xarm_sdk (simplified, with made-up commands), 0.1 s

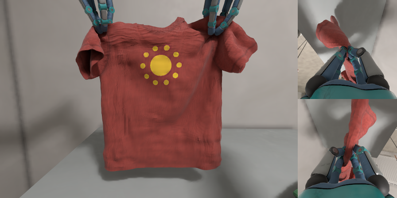R 526 -135 440, 26 16 -95, -73 68 -9, 0, tips 0 -3 123, 10 0 126, 0 9 127, -6 0 124. L 526 142 450, 26 -14 -95, 77 63 12, 1, tips 0 6 124, 7 0 128, 0 -8 125, -9 0 125. Base. Head 3 8. Camera 169 5 316, 99 5 -14, 5 -100 0
right.set_servo_cartesian([526.0, -134.9, 440.3, -174.9, 16.8, -131.7])
right.set_gripper_position(0)
right.move_thumb(0.0, -3.2, 122.6)
right.move_index(9.6, 0.0, 125.9)
right.move_middle(0.0, 8.7, 127.3)
right.move_ring(-5.5, 0.0, 124.3)
left.set_servo_cartesian([526.4, 141.8, 450.3, 172.8, 16.0, 127.2])
left.set_gripper_position(6)
left.move_thumb(0.0, 6.1, 124.2)
left.move_index(6.7, 0.0, 127.9)
left.move_middle(0.0, -8.3, 124.8)
left.move_ring(-8.7, 0.0, 125.2)
base.move(0.0, 0.0, 0.0)
head.move(3.0, 8.0)

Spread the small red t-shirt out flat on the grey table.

right.set_servo_cartesian([529.4, -137.1, 439.8, -173.1, 15.7, -130.2])
right.move_thumb(0.0, 24.5, 99.7)
right.move_index(-32.9, 0.0, 84.8)
right.move_middle(0.0, -36.5, 83.0)
right.move_ring(33.1, 0.0, 85.5)
left.set_servo_cartesian([529.6, 143.3, 449.7, 169.9, 13.0, 120.0])
left.set_gripper_position(0)
left.move_thumb(0.0, -24.2, 98.9)
left.move_index(-41.5, 0.0, 83.7)
left.move_middle(0.0, 31.5, 86.1)
left.move_ring(31.5, 0.0, 85.3)
base.move(-0.1, 0.0, 0.0)
head.move(3.0, 8.2)
